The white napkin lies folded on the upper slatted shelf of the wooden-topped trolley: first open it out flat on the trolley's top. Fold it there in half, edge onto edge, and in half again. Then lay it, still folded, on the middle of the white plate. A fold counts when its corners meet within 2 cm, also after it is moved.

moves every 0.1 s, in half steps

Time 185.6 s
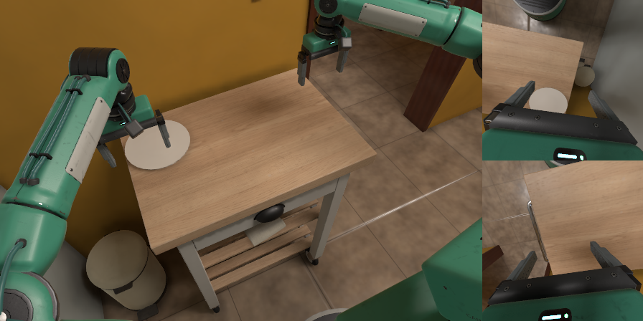C552 R543640434500600499409500458110e626597392 L437630363500600500409500459110e429590271

R502498498 L502498498
R502494498 L502494498
R502482498e494488502 L502482498e500484506
R502466500e496470502 L504466500e500468506
R504452498e496456500 L504452498e501454508
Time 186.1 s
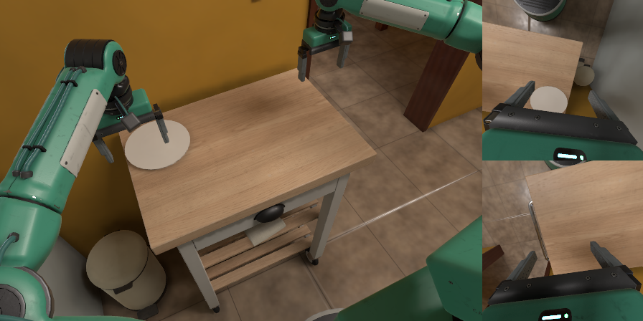C552 R543636434501600499409500458110e626594392 L437625363500600500409500459110e429587271

R504444498e494454500 L504444498e503454508
R502442498e492454501 L502442498e505452508
R502448500e492458501 L502448500e503454508
R502456500e494460502 L502456500e500458506
R502456498e496460502 L502454498e500458506
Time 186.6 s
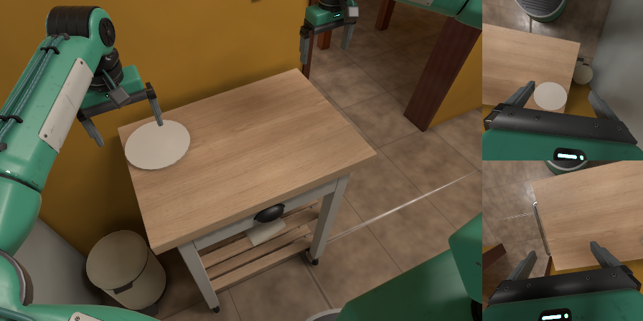C552 R543622434501600499409500458110e626582392 L437612363500600500409500459110e430575271

R502456498e496458502 L502454498e500456506
R504456498e496458502 L502456498e500456506
R504464498e496460502 L504464498e498458506
R502478498e496476502 L502478498e498474506
R502492500
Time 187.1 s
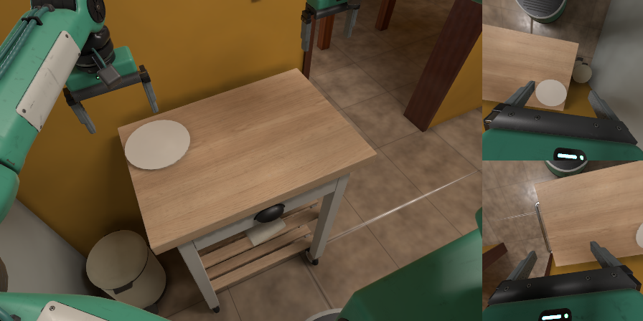C552 R543614434500600499409500458110e626571392 L437604363500600500409500459110e429564271

hold
hold
hold
hold
R503508484502494500500 L504500500500504500496
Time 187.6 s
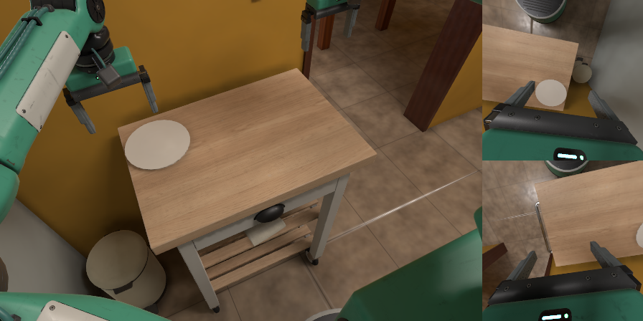C552 R543614434501600499409500458110e626571392 L437604363500600500409500459109e429564271

R502522470502486500495 L506506504502508500489
R502540452504476498500 L507510508502512500500
R501552438504466498496 L507512510504514500490
R502562424504460498500e525514506 L507516512504518500500
R502566418506456498496e519516507 L509520513504522500489
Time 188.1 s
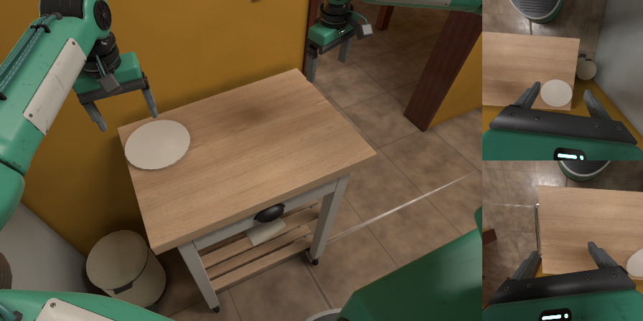C552 R543627419502600504424504435097e632574393 L438608366501600502404501471080e428566272

R502568416506454498500e517518507 L511522513504524498500
R500570418506452498495e509520507 L511524515504526498489
R500568418506452498500 L509524515506526498500
R500568416506452496496 L509524515506526500489
R500568416504452496500 L509522515506526500500
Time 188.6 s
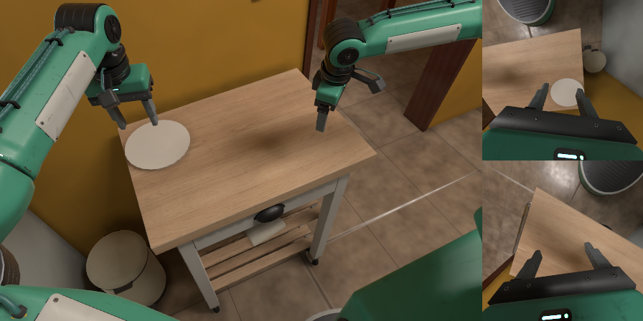C552 R543646397502599510459510410088e635578395 L440614370503600506400503495056e427570274

R500570416504452498496e483520509 L511524515504526498494
R500570418506454498500 L511524517504526498500
R500570416506454498496 L511524515504526498500e499510516
R500568416506454498500 L509524515506526500500
R500570418506454498495 L509524515506524500500
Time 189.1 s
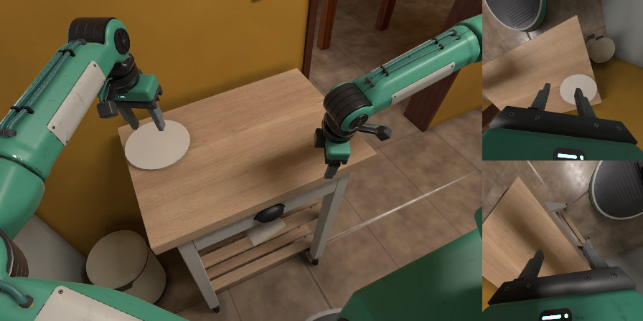C552 R543664376499599516500516401075e629583397 L442621374506599509402505518050e426573277

R500576424508458501500 L511524515504524498500
R499584432510460505500 L511522515504526498500
R496590448513464511500e459546511 L511524515506526500500
R495596460513470517500e467558512 L511524515506526500500
R496600472516474525500 L511524515504526498500
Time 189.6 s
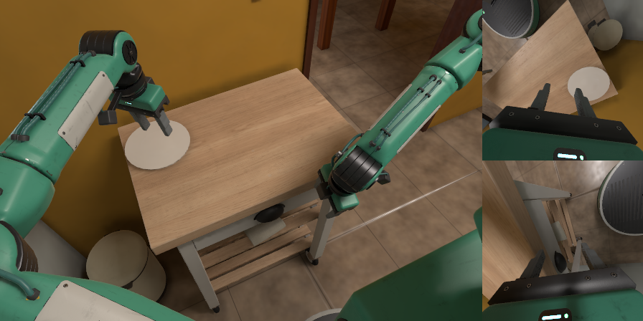C552 R542688362484596524529528409075e618594400 L444628379510599511409505541050e424578280

R497604480518474529500 L511522517504526498500
R495604486518476533500 L513524517506524500500
R495602486518478533500 L513522515506524500500e501512518
R495602484518478533500 L511522513504526498500e503510520
R495602486518476531500e555650488 L511522515504526498500
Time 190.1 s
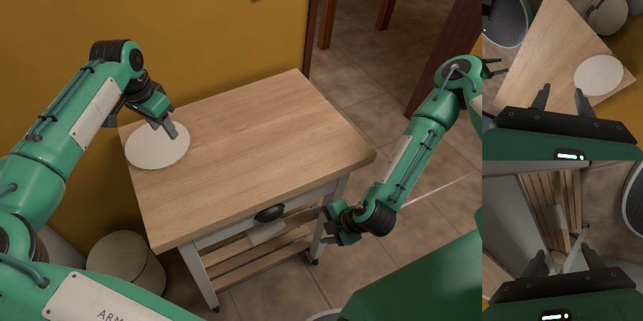C552 R540715357452582531537551422075e619623403 L447635383515598512421505561050e424582284

R493602490520480529500e576668472 L511526515504526500500
R492602497524484526500e575664456 L511524515506526500500
R482600505528492522500e544642449 L511522515506526498500
R473598516531500516500e502616450 L509524513504524498500
R460594527537508509500e460598451 L509524513504524498500
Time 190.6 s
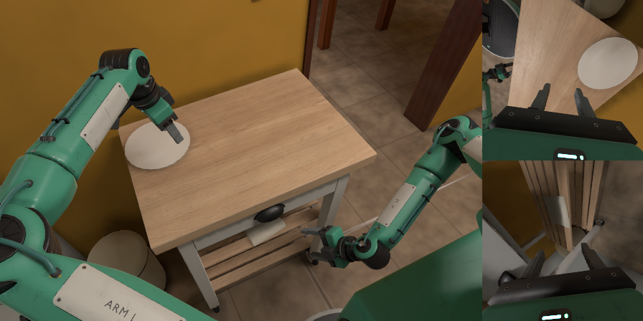C552 R534741357435563543531573439075e631661392 L449642387519598511437503578050e424586288

R452590536538516505500e434590447 L509524515506526498500
R449584542540522503500e423586439 L509522513506524500500
R451582544540524501500e419580434 L509520511504522500500
R455574539538524501500e423572430 L509516509504520500500
R460564535532522502500e431562429 L509514509502516500500
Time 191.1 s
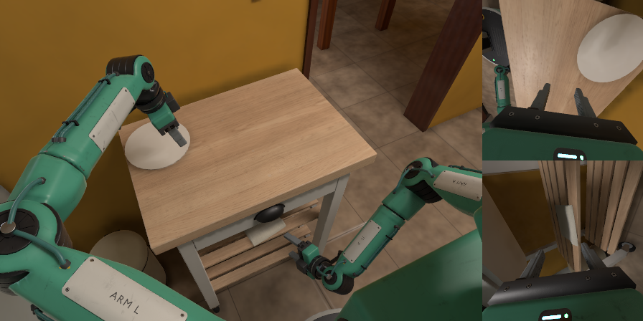C552 R521763366444542572520591463075e612683376 L451647391522597511454500589050e425590292

R472546528524516500500 L506508506502510500500
R482528521518512499500 L506506504502508500500
R493512513
hold
R502498504
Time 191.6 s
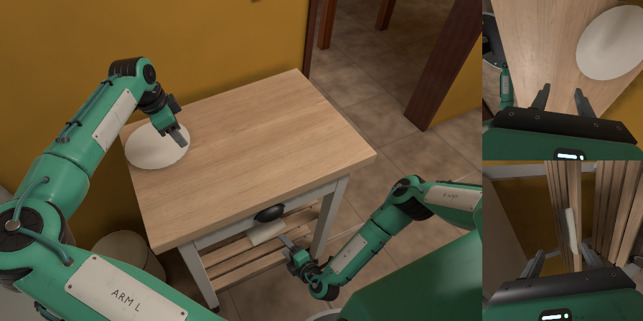C552 R518769370449534579518594471075e604690367 L451649392523597511459500591050e425592293

hold
hold
hold
L504496498
L506494498
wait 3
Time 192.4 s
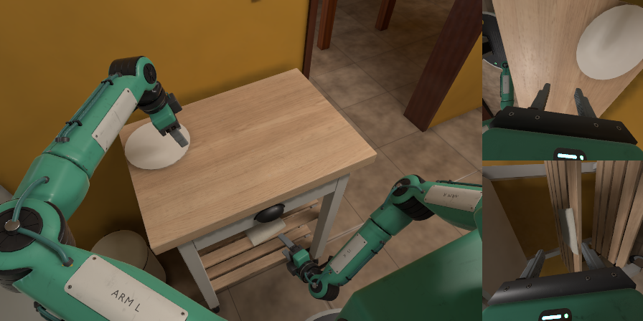C552 R518769370450534579519594471075e604690367 L451648392523597511458500591050e425591293

R498512506
R491528515
R482552525
R474566534e463522459
R468566551e453518455
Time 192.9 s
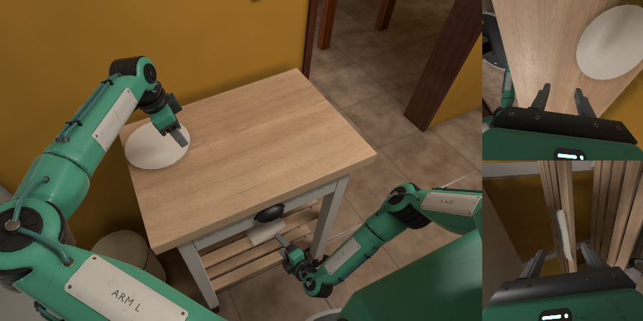C552 R514779375450534579518594471075e600693361 L451648392523597511458500591050e425591293

R459552565e452516453
R457532573
R461516567500500500496
R470508552
R479510536498500500479
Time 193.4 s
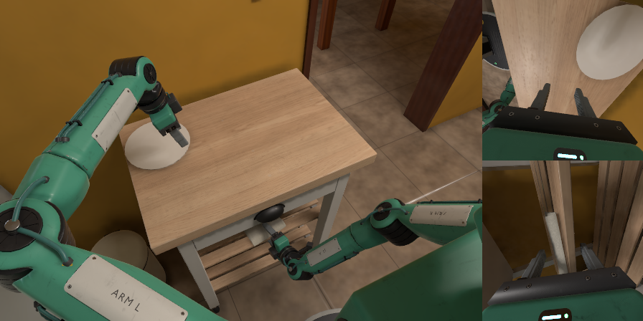C552 R503788392450533580518594472071e588695351 L451648392523597511458500591050e425591293

R486512525
R489512517
R495506508
R500500502
hold
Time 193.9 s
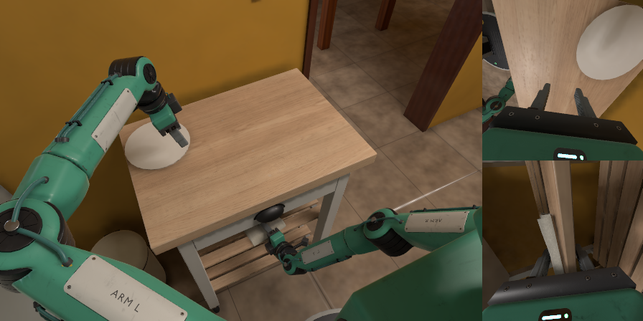C552 R501790396449534579518594471050e583696345 L451648392523597511458500591050e425591293

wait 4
R502496498
hold
hold
hold
R502498500
R502500500
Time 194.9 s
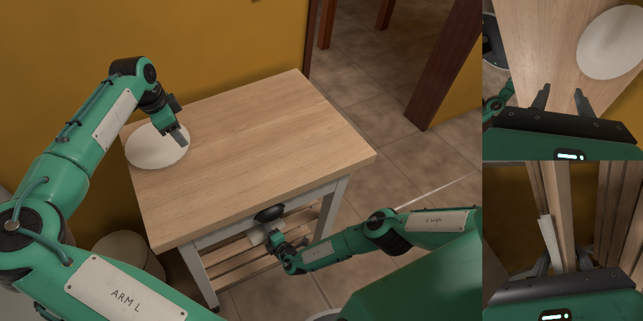C552 R501790396450534579518594471050e584696346 L451648392523597511458500591050e425591293

R502504500
R502504498
R502504498
R502504498
R502504498
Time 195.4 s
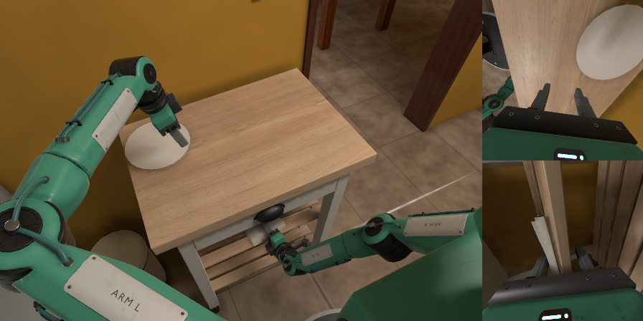C552 R501792396450534579518594471050e582697342 L451648392523597511458500591050e425591293

R502496500
hold
hold
hold
hold
hold
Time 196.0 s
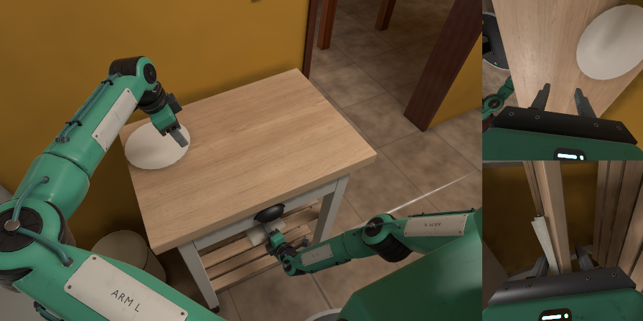C552 R501792396450534579518594471050e582697342 L451648392523597511458500591050e425591293

hold
R505498492
R511498481
R514498471
R517500465
R519500460
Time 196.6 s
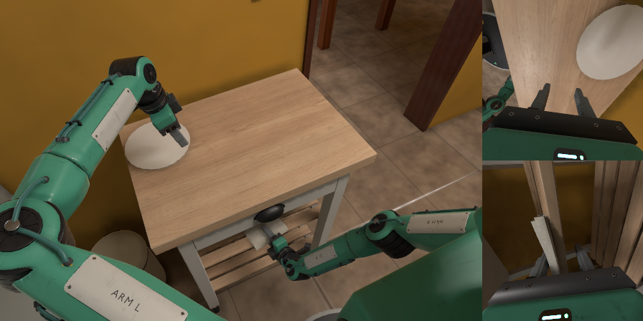C552 R503792391450534579518594471050e586698345 L451648392523597511458500591050e425591293

R519500458
R517500463
R514500471
R511500481
hold
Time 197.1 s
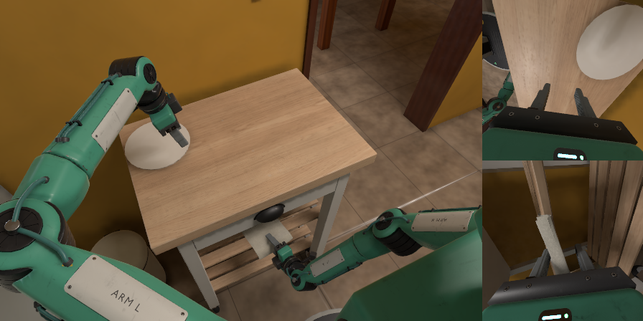C552 R507792383450534579518594471050e590699347 L451648392523597511458500591050e425591293

hold
R502500498
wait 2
R504492494
R505482490500498498500
R507478487
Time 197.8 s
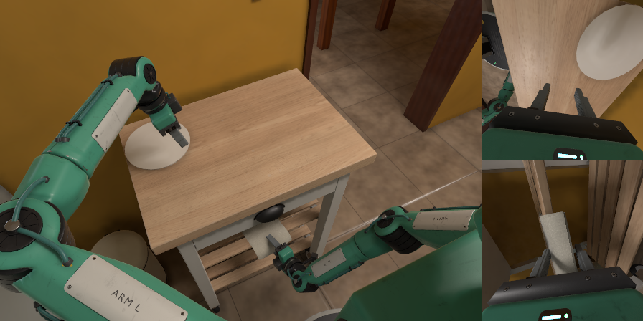C552 R507791381449534579519594471050e592699349 L451648392523597511458500591050e425591293

R509478489500500500493
R507482489
R506484494500500500492
R502488496
R500490498500500500465
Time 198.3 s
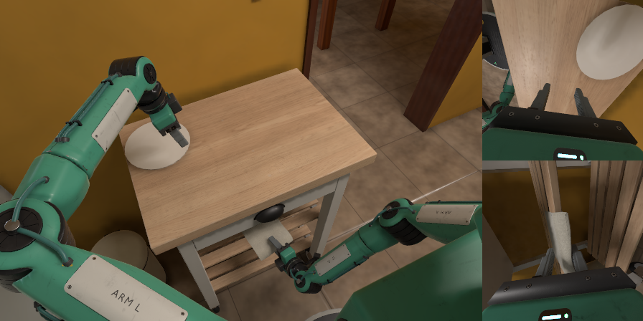C552 R509787379449535579519594471035e596697353 L451648392523597511458500591050e425591293

R502492498
R502492500
hold
hold
hold
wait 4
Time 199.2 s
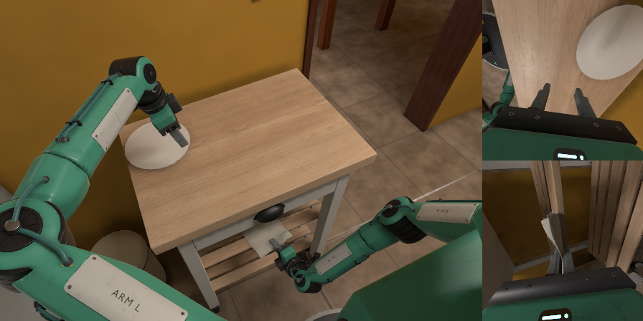C552 R509785379449535579519594471004e596697354 L451648392523597511458500591050e425591293

R504486494
R507470487
R510458479e514486529
R514450471e516484531
R523440454e526486530
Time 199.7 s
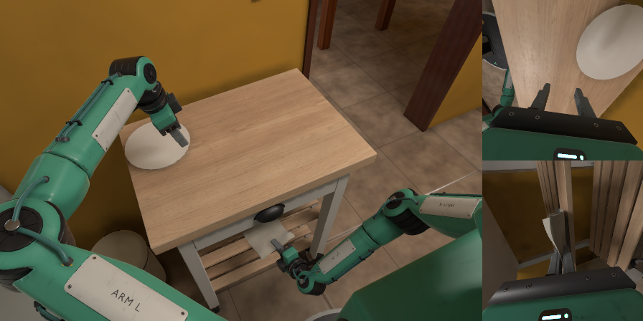C552 R511778375449535579519594471004e600694360 L452648392523597511458500591050e425591293

R531436438e532492526
R539442429502500502500e531498516
R541456431e526504504
R534472443e520508497
R525484462e512506495
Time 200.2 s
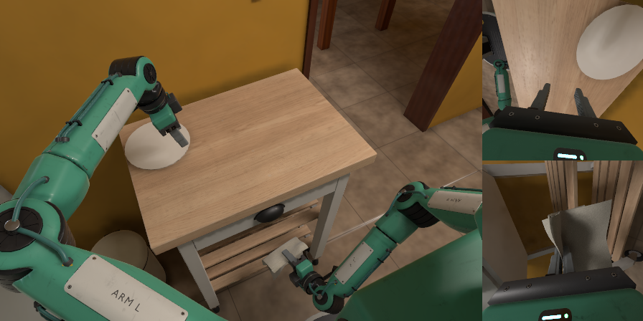C552 R519766360449535579519594471004e608694364 L452648392523597511458500591050e425591293

R513492481
R506496494
R502498498
hold
hold
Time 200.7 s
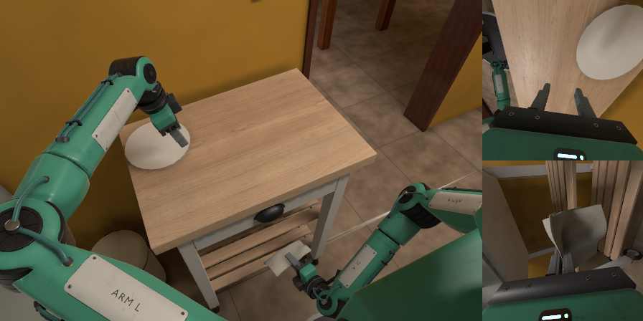C552 R521764356449534579519594471004e608694363 L451648392523597511458500591050e425591293

hold
hold
R500496500 L502494498
R500486500e498488500 L502486498e502490504
R502472500e500474500 L504472500e502476506
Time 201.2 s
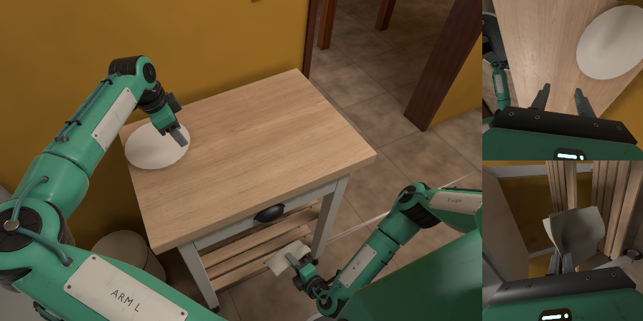C552 R521764356449534579519594471004e608693364 L451648392523597511458500591050e425590293

R502458500e500460500 L504458500e502464506
R502448498e500454502 L504446498e502458506
R502446500e500452504 L502444498e502454504
R502448500e500454504 L502446498e502456506
R502452500e500456502 L502454500e502458506
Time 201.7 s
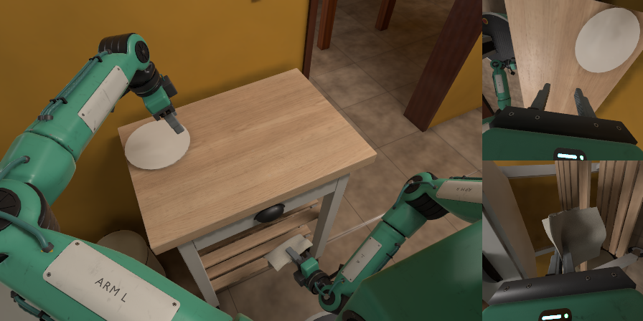C552 R521751356449534579519594471004e609682364 L451635392523597511458500591050e425579293

R502456500e500458500 L504456500e502460506
R502458500e500458498 L504458500e502460506
R502456500e500456500 L504454498e502460504
R502458500e498456498 L502456498e502460504
R502456500e498456500 L502454498e502458506
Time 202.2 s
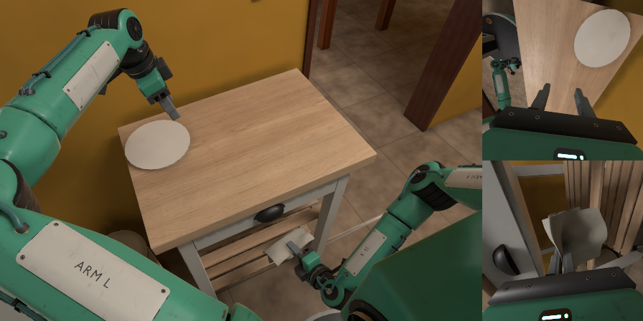C552 R521741356449534579519594471004e609671364 L451625392523597511458500591050e425568293

R502456498e500458500 L502456500e502460506
R502460498e498460498 L504460500e502462506
R502470500e496462494 L504472498e500466506
L504486498
hold
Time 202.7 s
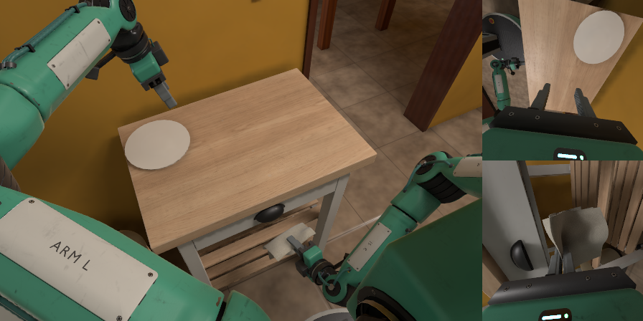C552 R521732357449534579519594471004e608661363 L451616392523597511458500591050e425558293

hold
hold
hold
hold
hold
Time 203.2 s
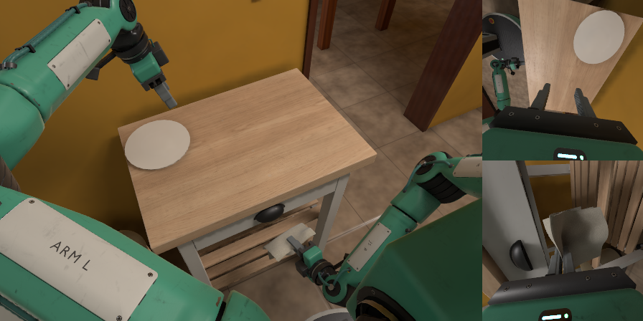C552 R521732357449534579519594471004e608661363 L452616392523597511458500591050e425559293

R508484495490502497500
R513468491477504494500
R521452486465504491500
R527440482457504489500e542464549
R530426478453506485500e542456551
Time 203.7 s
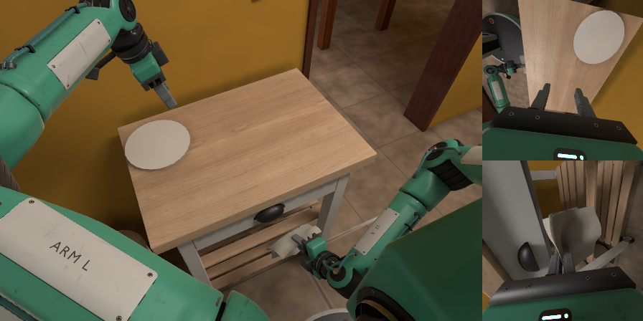C552 R525723354454555570524583450004e615656371 L451616392523597511458500591050e425559293

R530418474453504483500e536454548
R528408472456500481500e527452546
R526400474462496479500e515452545
R522394476472492476500e499450540
R518392479480488475500e483448537
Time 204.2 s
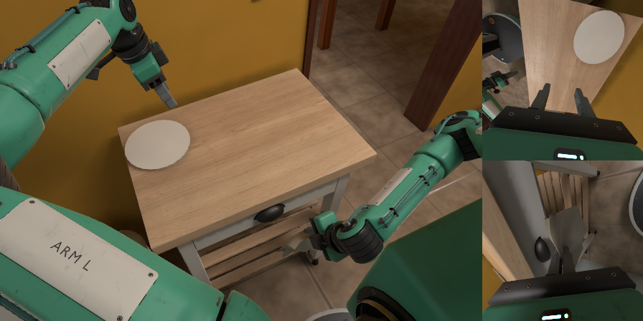C552 R532699347466583545538555426004e621644383 L451616392523597511458500591050e425559293

R514390479486484475500e472446534
R514390479486482475500e466446533
R511390483486482479500 L502496498
R505388492487480483500
R494388504483476493500
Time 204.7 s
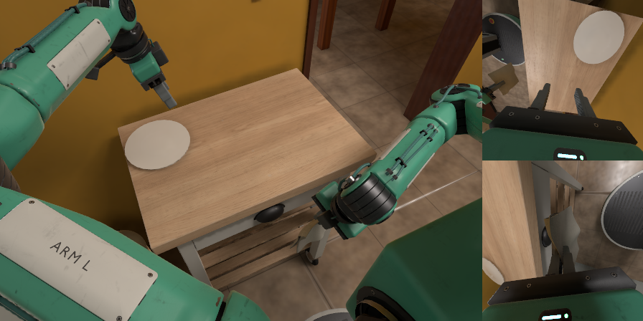C552 R535670343477593529559537428004e614630391 L451616392523597511458500591050e425559293

R485390515482474503500
R474396530479472514500
R467400539478470522500
R463402543476468526500
R463400543476468528500
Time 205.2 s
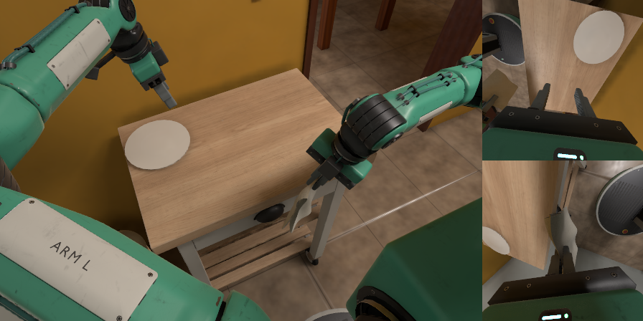C552 R527644351462592503573532439004e624617398 L451616392523597511458500591050e425559293

R463400545476468528500
R463402545478468528500
R458412553482466527500
R453432566488468527500
R450472578502472524500
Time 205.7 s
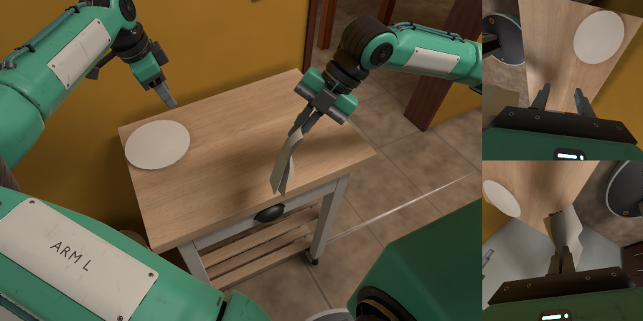C552 R516621365444579473579541455004e630613399 L451616392523597511458500591050e425559293

R448512584518478521500
R450544586527484516500
R452558586531488514500
R454564584533488512500
R454566584533488512500
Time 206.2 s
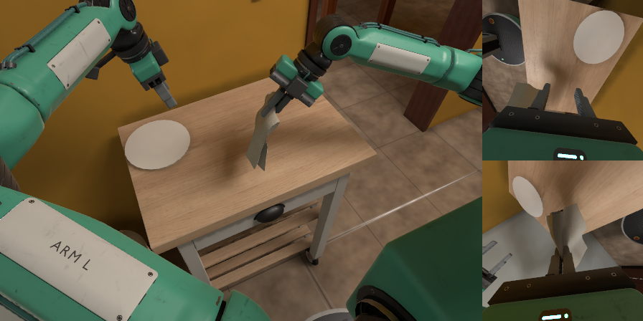C552 R502630388437575480577560478004e626618397 L451616392523597511458500591050e425559293

R456566583533490512500
R460568581531490512500
R473568572529492510500
R490570557525492508500e497522490
R511566539516496505500
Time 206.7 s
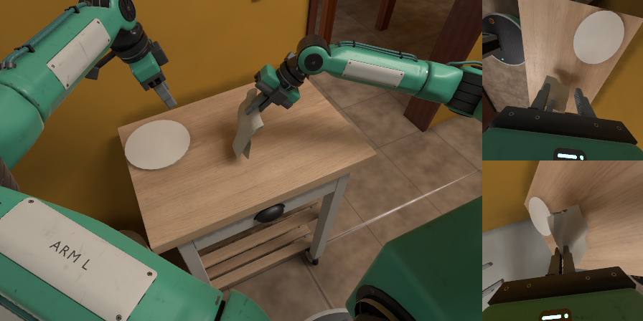C552 R493647407430571492572570501004e622624395 L451616392523597511458500591050e425559293

R528562526510498503500
R537560513506498502500
R543556507
R546554503
R548552502
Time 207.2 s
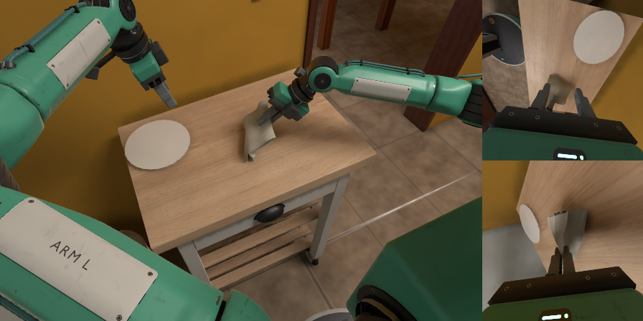C552 R502663412429571494570571505004e631630391 L451616392523597511458500591050e425559293

R546548501
R544544501
R540538501
R538530503
R534524499
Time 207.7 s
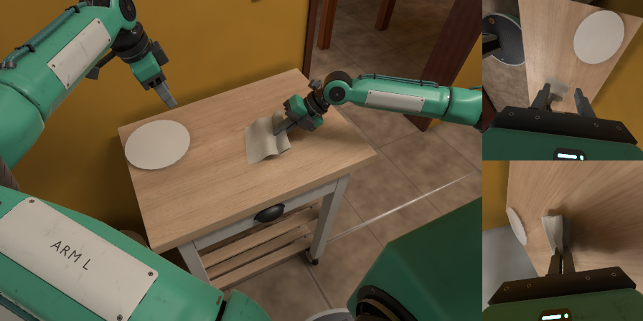C552 R513674413429571494570571505004e641635388 L452616392523597511458500591050e425559293

R530520500
R518512499
hold
hold
hold
hold
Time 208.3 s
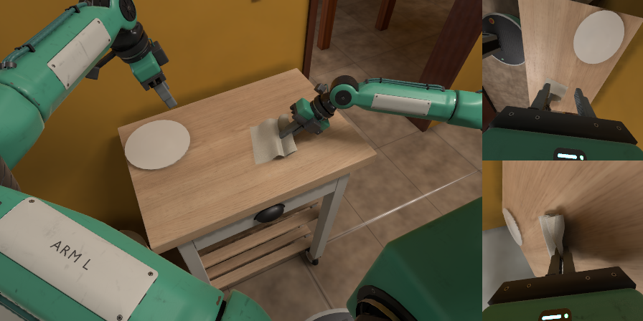C552 R517677413429571494570571505004e644635387 L451616392523597511458500591050e425559293

R508490499 L502504500500506500500
R514484499500500500513 L502510504500514498500
R518478501 L501520508500522498500
R520476501500500500519 L499526512500528498500
R526464500 L497536514500538498500
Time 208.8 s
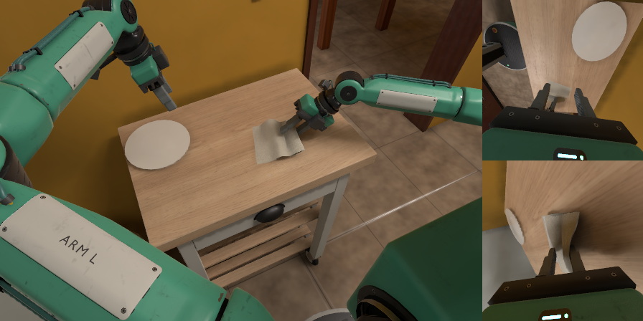C552 R520674413429571495570571505032e648634387 L451620394526596507472500596050e426562297

R530452502500500498508 L497540516500546496500e520532547
R511446513499498484500 L495544516500550496500e524532552
R484452525496496470505 L495546518500550496497e528536554
R449464536493496456500 L493548519500550496500e532536556
R429476541492496446500 L491548519500550496500
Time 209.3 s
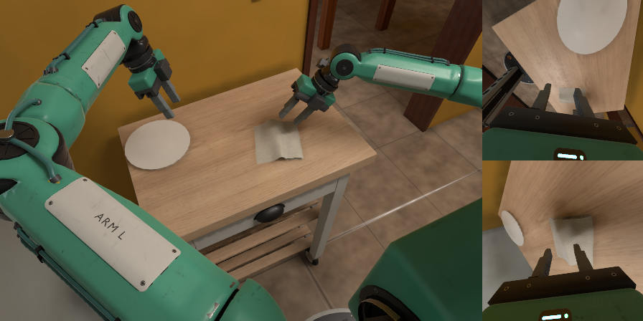C552 R519663418444582491582556505045e638623394 L450632399530595494516501599047e431570309

R421478544494496442500 L491542517500550496500
R427478542494496442500 L493538515500546496500
R438478533494496450500 L497530510502536496500
R450478526495496460500 L500522506502528498500
R460484523497498466500 L500516504500522500497
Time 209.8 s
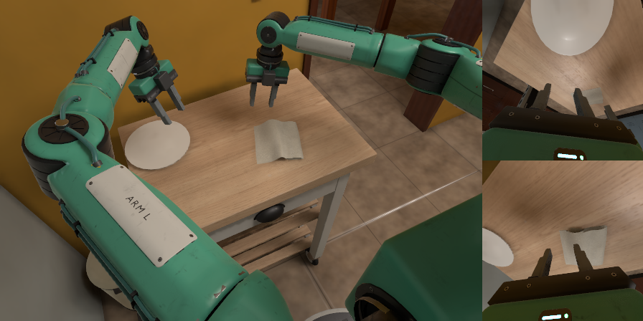C552 R501658429487598484599514507045e592604395 L448642403529594483550500586047e439578319

R469488518498498474500 L500512504500516500500
R481490511499498482500 L500510504500512500500
R494496504
R502498498502500498500
hold
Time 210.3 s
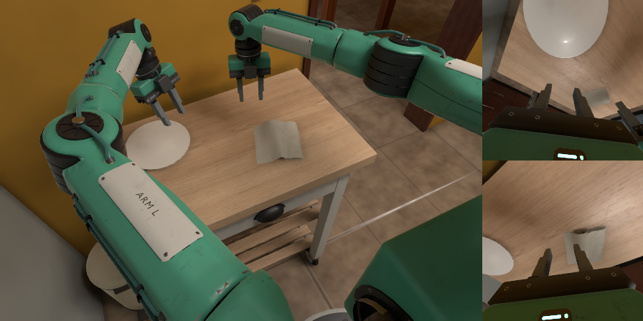C552 R495656432501598482600500508045e568596384 L447644404528594480558500581044e442580322

hold
L504498498
hold
hold
hold
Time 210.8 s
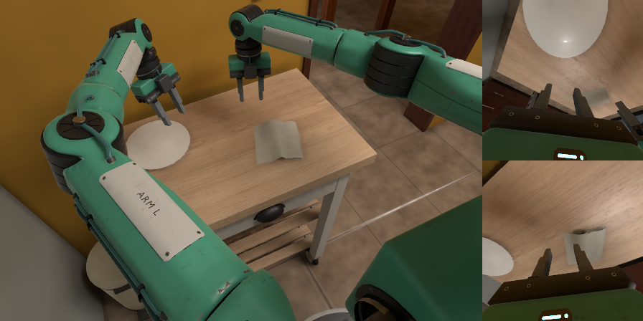C552 R495656432501598483600500508045e568596384 L447644404528594480558500582044e442580322

hold
hold
R509508491
R515520487500502500500
R526538478500504500500
R532548470500504500500
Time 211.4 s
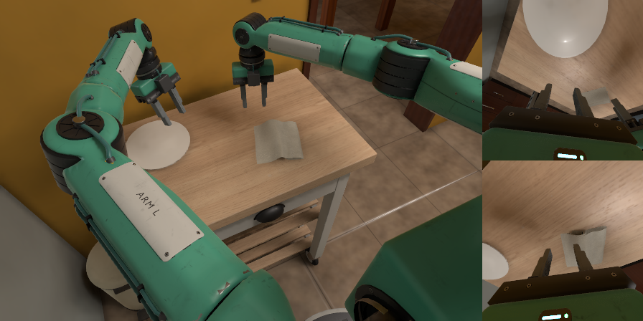C552 R498662430501598483600500506045e574600387 L447644404528594480558500582044e442580322

R534554469e553540518
R528550474500502500500e537532509
R521542480500504500500e518526503
R511534489
R506530494500500502500
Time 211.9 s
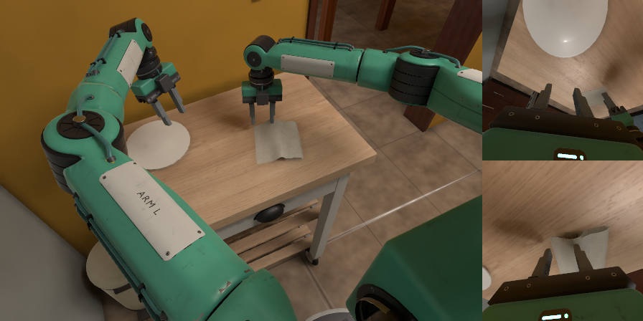C552 R503674425501599483600500504045e585609391 L447644404528594480558500582044e441580322

R504528496
R504526498500500502500
R504524498
R504514498
hold
